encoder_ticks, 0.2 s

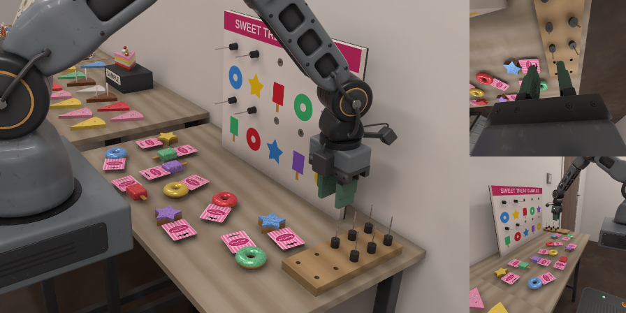R joints 19 46 93 2 37 -21, 541 -165 126, 6 0 -100, 0 -100 0, 32. Torso joints 542. Camera -63 -700 571, 52 73 -43, 82 -57 3
2268,2575,3107,2071,2473,1809,32,542

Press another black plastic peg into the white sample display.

2277,2619,3049,2053,2526,1815,32,542
